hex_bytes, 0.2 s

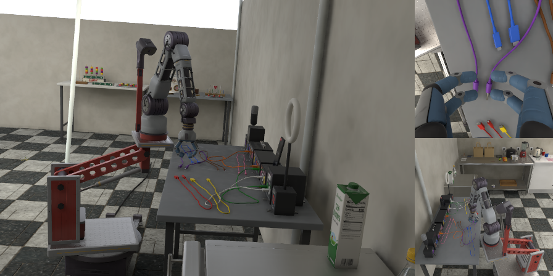R -74 572 2094, -1 100 -3, 100 0 -8, 22, tips 18 -19 131, 18 19 131, -18 19 131, -18 -19 130. Base. Camera 1420, 1 21 98, 100 -7 0

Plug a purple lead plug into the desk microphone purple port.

82476E8717F58058FED44800800800800800800800800800800800800800800800
